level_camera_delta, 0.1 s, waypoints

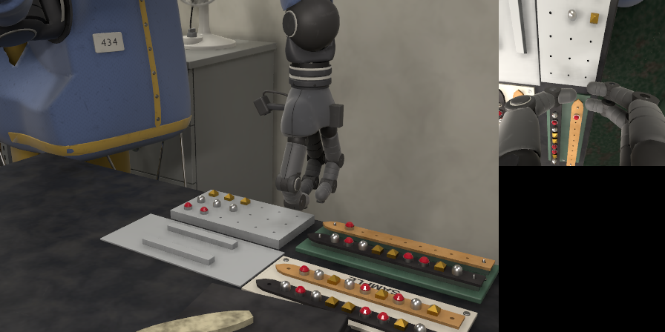R 87 351 857, 1 100 -1, 50 1 86, 14, tips 0 -20 160, 15 17 160, -15 17 160. Base. Camera 396, 0 32 95, 100 0 0

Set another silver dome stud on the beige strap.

R477501508500496500499t500501499i500500501m500500500 B500500500
